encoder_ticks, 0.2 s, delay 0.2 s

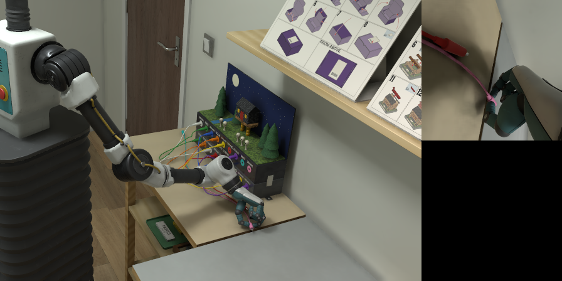R joints 12 30 56 -22 -62 38, 365 -638 8, -43 -41 -80, 69 -72 0, 1, tips 18 34 106, 19 56 109, 7 44 65, -10 40 58, -21 41 52. Torso joints 424. Base. Camera -877 -1298 1067, 73 50 -47, 60 -80 8
2188,2394,2686,1794,1345,2485,1,18,34,106,19,56,109,7,44,65,-10,40,58,-21,41,52,424,0,0,2048

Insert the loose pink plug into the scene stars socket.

2120,2458,2968,1894,1176,2378,0,18,37,105,20,48,105,7,45,63,-11,41,57,-21,41,52,424,0,0,2048
